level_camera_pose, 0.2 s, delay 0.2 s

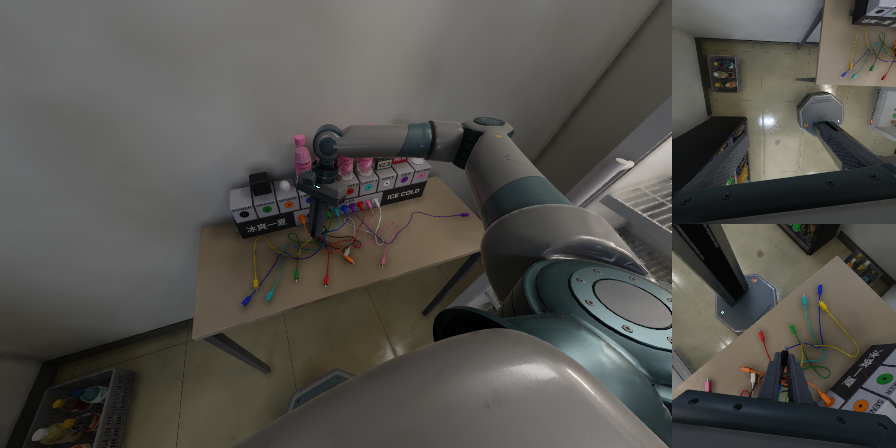R -61 524 417, -17 95 -27, -85 0 53, 12. L -583 179 23, 8 99 -9, 88 -3 47, 128. Base. Head -27 50. Camera 684, 0 76 64, 100 0 0
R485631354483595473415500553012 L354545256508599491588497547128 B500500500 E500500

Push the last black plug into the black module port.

R465629354468595494481500598000
